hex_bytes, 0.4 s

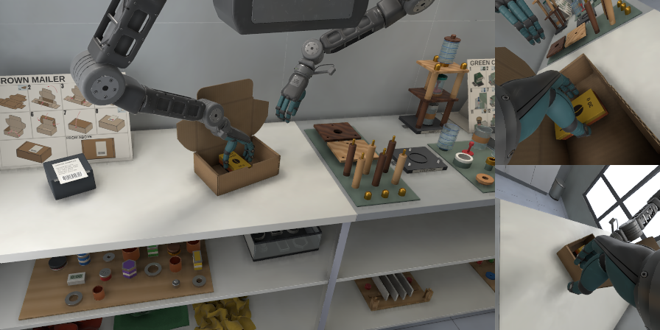R 174 598 1230, -11 99 7, -52 1 -86, 41, tips 15 19 124, 21 75 126, 4 75 126, -12 76 122. L 1 714 1108, -1 100 0, -84 -1 -55, 75, tips 15 -1 124, 21 -92 125, 4 -91 125, -13 -92 121. Base. Camera 762, 3 55 84, 100 -5 0

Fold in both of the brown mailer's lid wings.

80080080080080080091080080080080080080080080080080080080080A87C4AB8157D6847387800800800800800800800800800800800800800800800
